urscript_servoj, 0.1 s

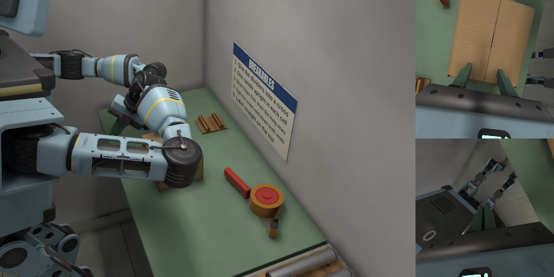R joints 87 42 -75 118 -65 87 30, 292 -101 1036, -50 32 -81, 56 -60 -58, 3. L joints 82 4 -74 63 -96 78 -55, 507 -78 930, -14 -40 -91, -94 33 0, 56. Torso joints 490. Base. Camera -129 -1009 1794, 52 58 -63, 75 -67 1
servoj([1.5209, 0.7296, -1.3137, 2.0677, -1.1392, 1.5252, 0.5296]) # right
rq_move(248) # right
servoj([1.4387, 0.0617, -1.2855, 1.0981, -1.6700, 1.3599, -0.9668]) # left
rq_move(125) # left
set_torso([0.490])
set_base([0.000, 0.000, 0.0000])

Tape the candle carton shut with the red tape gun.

servoj([1.5165, 0.7505, -1.3107, 2.0557, -1.1533, 1.5379, 0.4798]) # right
rq_move(156) # right
servoj([1.4392, 0.0617, -1.2860, 1.0997, -1.6709, 1.3596, -0.9653]) # left
set_base([0.000, 0.000, 0.0004])
